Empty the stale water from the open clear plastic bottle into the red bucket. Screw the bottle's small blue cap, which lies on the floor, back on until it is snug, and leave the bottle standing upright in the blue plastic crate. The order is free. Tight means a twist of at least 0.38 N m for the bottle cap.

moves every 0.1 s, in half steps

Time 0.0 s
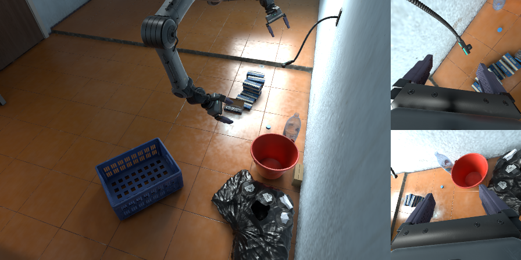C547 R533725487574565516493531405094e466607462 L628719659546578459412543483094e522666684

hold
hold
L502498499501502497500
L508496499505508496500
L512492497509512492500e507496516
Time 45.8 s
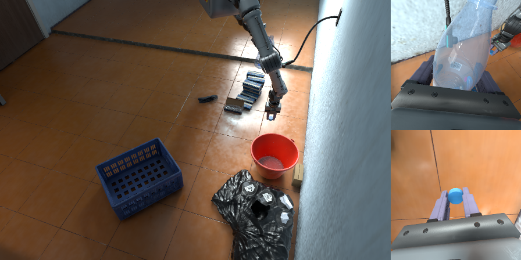C547 R612824573503600505598498482030e584690538 L614751659559558444425513435079e535697765

R501392508507468497500
R502394510507468497500
R503394516507468497500
R504396524507466497500
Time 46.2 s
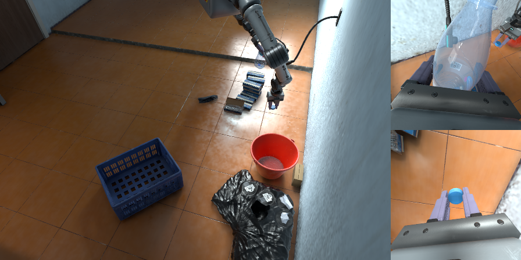C547 R612800575504599510600496506030e585673525 L614751659559558444425513435079e535697765

R504398535507466497500
R505400541507466497500
R506402548507466495500
R507404551507468495500
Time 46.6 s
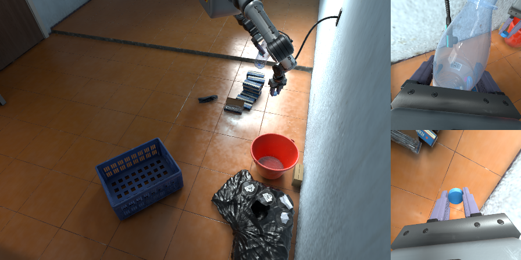C547 R613778583504599516595491531030e586661519 L614751660559558444425513435079e535697765

R508406553505468498500
R506406554505466498500
R507406556507466497500
R504408555507468497500
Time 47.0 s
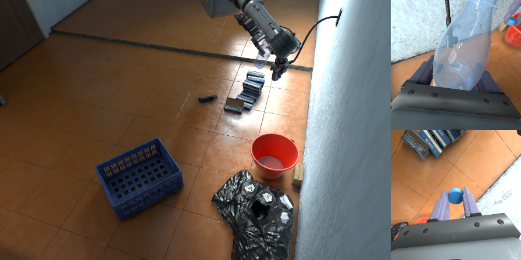C547 R614757595502598522584487553030e588655518 L614751660559558444425513435079e535697765

R504408555505468498500
R504406555505466498500
R506406554507466495500
R505408557507468495500
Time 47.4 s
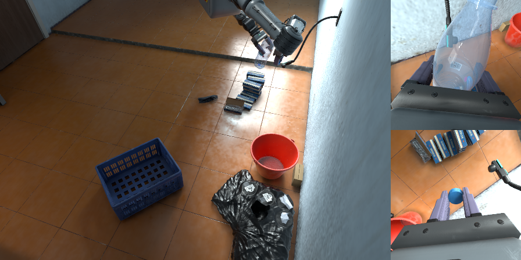C547 R615736607499596526567481571030e594653520 L614751660559558444425513435079e535697765

R504414559505468498500
R501420563505468498500e562492541
R500432570505468498500e571476547
R501444576505470498500e574474555
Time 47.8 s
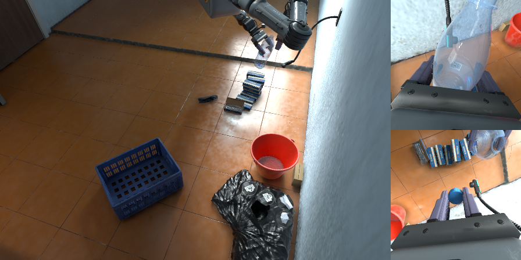C547 R615718621495595530548476585030e607652529 L614751659559558444425513435079e535697765

R499464581505472498500e572482565
R497480582505474498500e566480567
R496492580505478498500e559480570
R495500579505480498500e552478569
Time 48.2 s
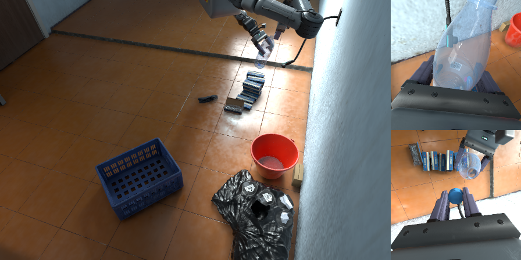C547 R615713638491594532530472591030e622647544 L614751660559558444425513435079e535697765

R496502571505482498500e543476564
R498502560504486498500
R497502534502492499500
R499500512
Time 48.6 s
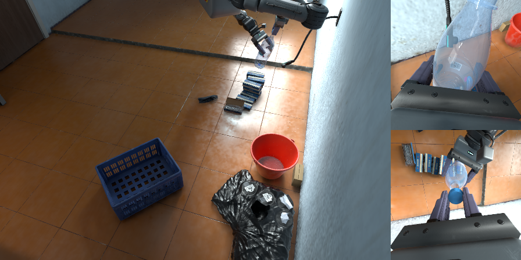C547 R614713651489594533519470593030e629645556 L614751660559558444425514435079e535697765

hold
R499500498
hold
R500500500
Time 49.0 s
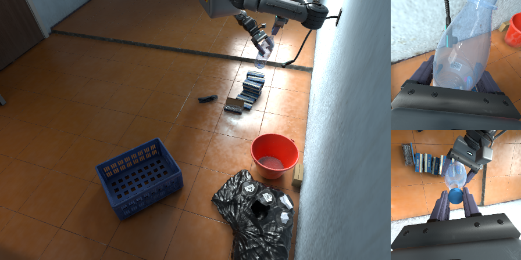C547 R614713651489594533519470593030e629645556 L614751659559558444425513435079e535697765

hold
hold
hold
hold
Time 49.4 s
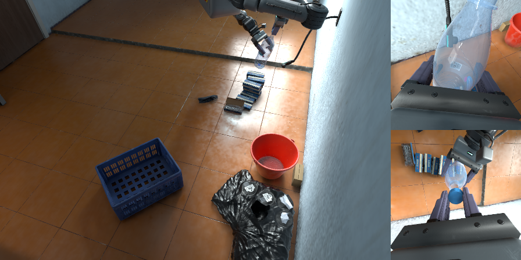C547 R614713651489594533519470593030e629645556 L614751660559558444425513435079e535697765

hold
hold
hold
hold
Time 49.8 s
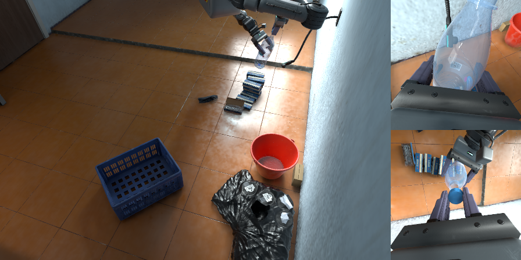C547 R614713651489594533519470593030e629645556 L614751660559558444425513435079e535697765

hold
hold
hold
hold
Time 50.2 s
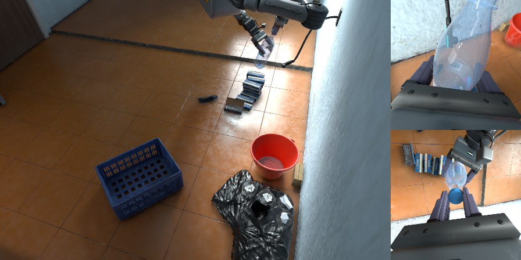C547 R614713651489594533519470593030e629645556 L614751660559558444425513435079e535697765

hold
hold
hold
hold
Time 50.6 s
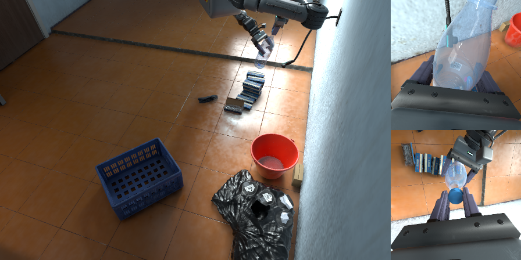C547 R614713651489594533519470593030e629645556 L614751660559558444425513435079e535697765

hold
hold
hold
hold
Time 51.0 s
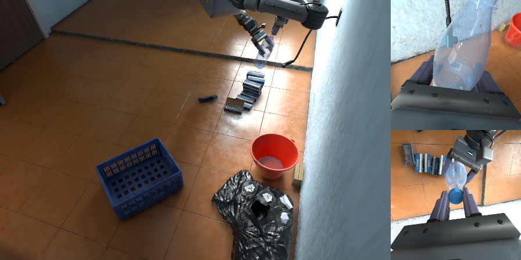C547 R614713651489594533519470593030e629645556 L614751660559558444425513435079e535697765

hold
hold
hold
hold
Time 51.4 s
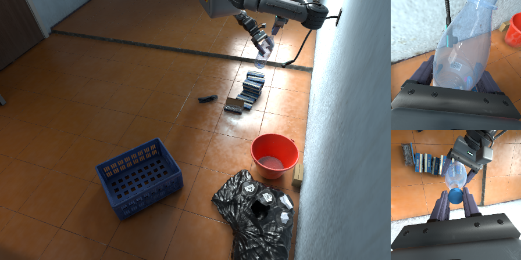C547 R614713651489594533519470593030e629645556 L614751660559558444425513435079e535697765

hold
hold
hold
hold
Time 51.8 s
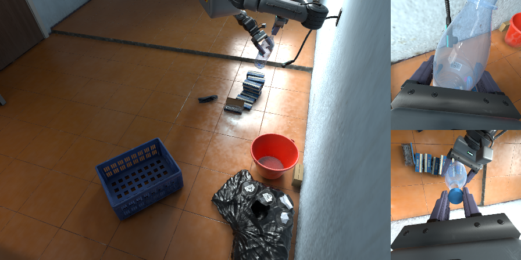C547 R614713651489594533519470593030e629645556 L614751660559558444425513435079e535697765

hold
hold
hold
hold
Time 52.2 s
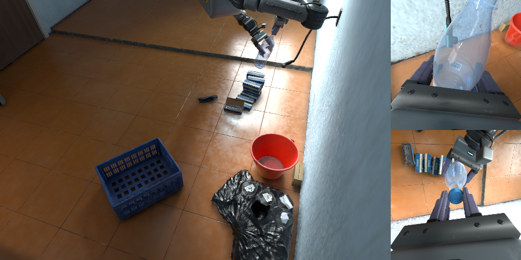C547 R614713651489594533519470593030e629645556 L614751660559558444425513435079e535697765

hold
hold
hold
hold
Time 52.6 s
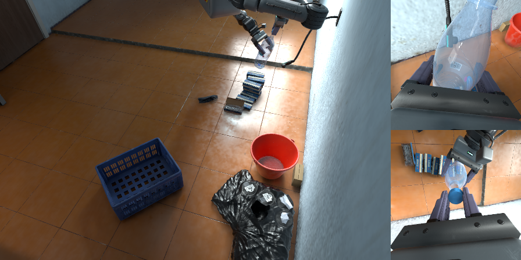C547 R614713651489594533519470593030e629645556 L614751660559558444425513435079e535697765

hold
hold
hold
hold
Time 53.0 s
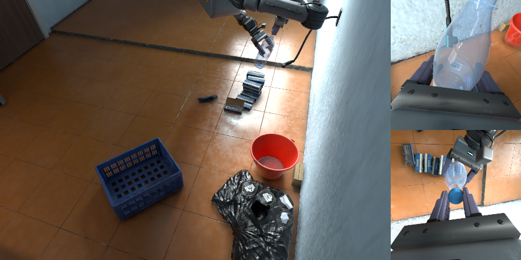C547 R614713651489594533519470593030e629645556 L614751660559558444425513435079e535697765

hold
hold
hold
hold
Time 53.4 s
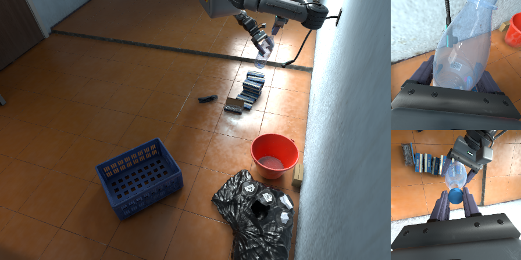C547 R614713651489594533519470593030e629645556 L614751660559558444425513435079e535697765

hold
hold
hold
hold
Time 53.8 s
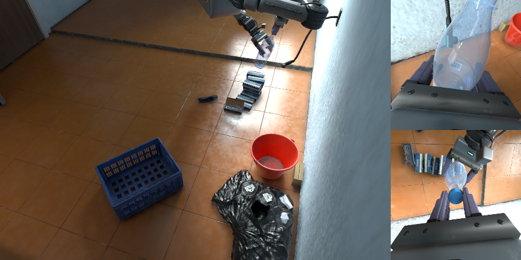C547 R614713651489594533519470593030e629645556 L614751660559558444425513435079e535697765

R498504501
R498508501501500497500
R498510501503500497500
R496510500504500498500
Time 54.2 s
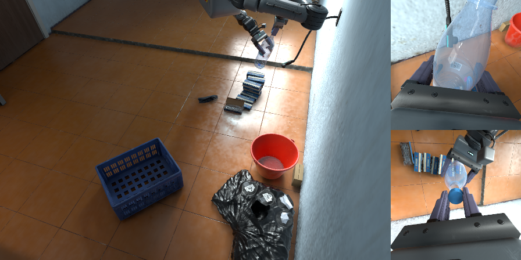C547 R614715651490594534519468593030e629646555 L614751660559558444425513435079e535697765

R496510500504502498500
R496510502
R498510501502500499500
R498510501504500498500
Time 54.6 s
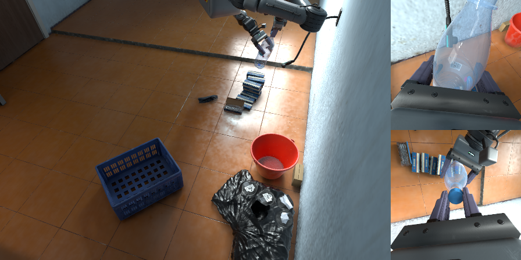C547 R613717651491593536519466592030e628648554 L614751659559558444425513435079e535697765

R498510501
R497510503
R498510505
R500510504
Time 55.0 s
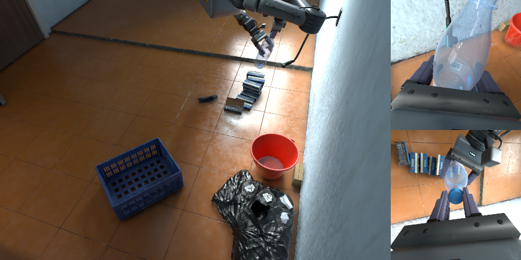C547 R613719652491593537519465592030e627649554 L614751659559558444425513435079e535697765

R500510504
R500510504
R499510503
R499510503
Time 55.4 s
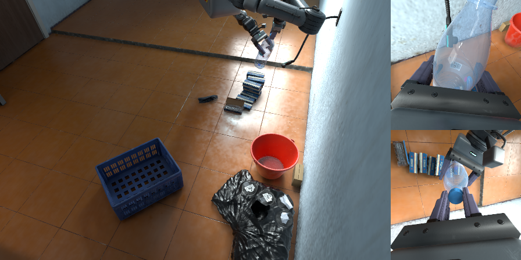C547 R612722653492593537519465592030e627651555 L614751660559558444425513435079e535697765

R499508503
R500508504
R500508504
R500498500 L500498500
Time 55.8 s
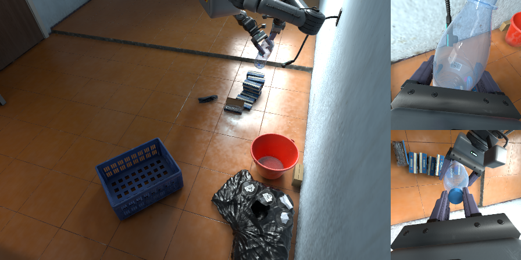C547 R613723653491593537519465592030e627652555 L614752660559559444425513435079e535697765

hold
L500500500
hold
hold
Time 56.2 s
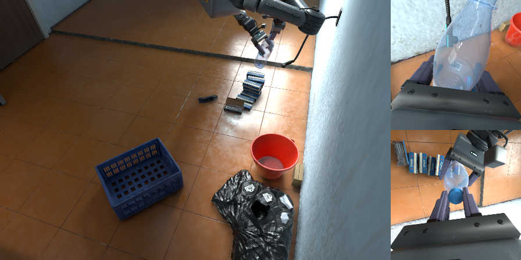C547 R612723653492593537519465592030e627651555 L614751660559558444425514435079e535697765

hold
R500500500
hold
hold
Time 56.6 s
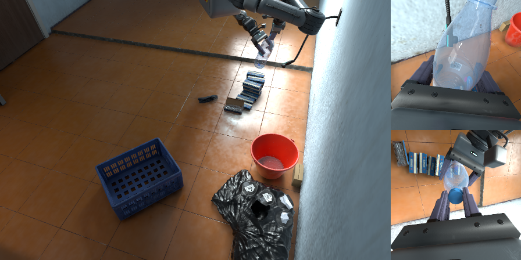C547 R612723653492593537519465592030e627651555 L614751660559558444425514435079e535697765

hold
hold
hold
hold
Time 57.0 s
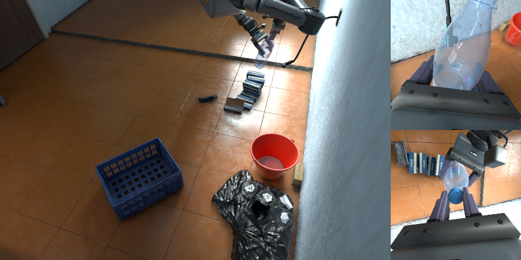C547 R612723653491593537519465592030e627651555 L614751660559558444425514435079e535697765

hold
hold
hold
hold
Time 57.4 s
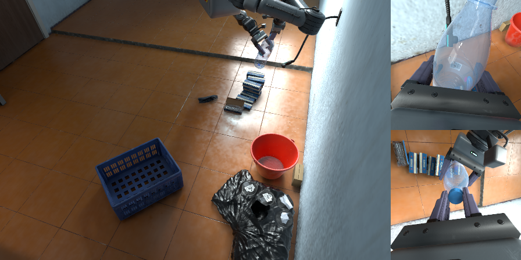C547 R612723653492593537519465592030e627651555 L614751660559558444425514435079e535697765

hold
R500500500500502500500
R500500500498530510500
R498502501493564525500
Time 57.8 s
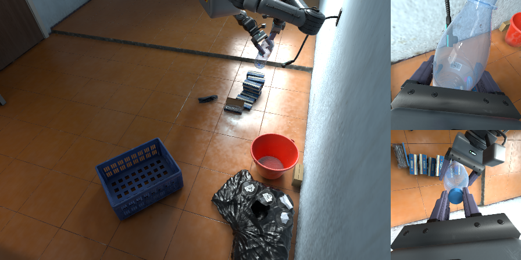C547 R612723653492593537529467590030e627652555 L614751660559558444425514436079e535697765

R498502501493582534500 L500500500
R500502500493586534500
R500502500493586534500
R500502500491586534500
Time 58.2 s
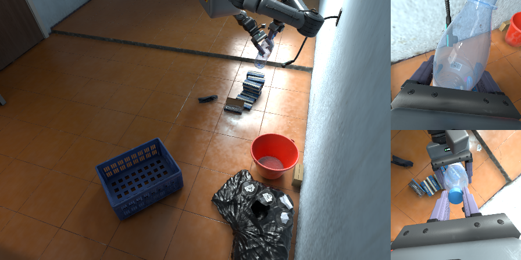C547 R612723653492593537583486554030e627654555 L614752660559558444425514436079e535697765

R500502500491586534500
R498502501493586534500
R498502501493586534500
R498502501491586534500
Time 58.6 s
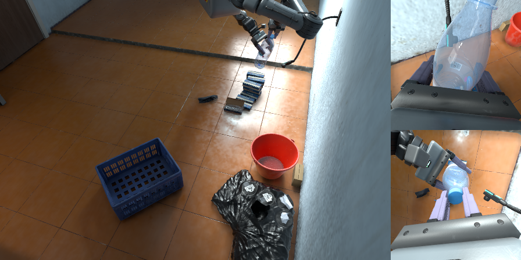C547 R612723653492593537599512492030e626657555 L614752660559558444425514436079e535697765

R500500500492588536500
R500502500492586536500
R500502500491586534500
R498500501491586534500
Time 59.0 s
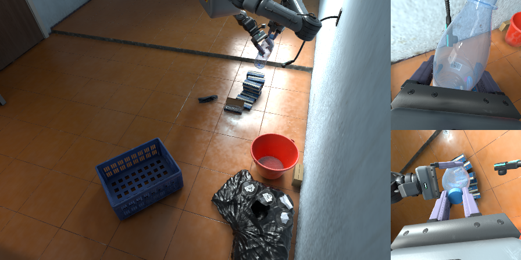C547 R613723653492593537567532433030e625659555 L614751660559558444425514436079e535697765

R498502501493586534500
R498502501494586536500
R497500499492586536500
R498500501492586536500
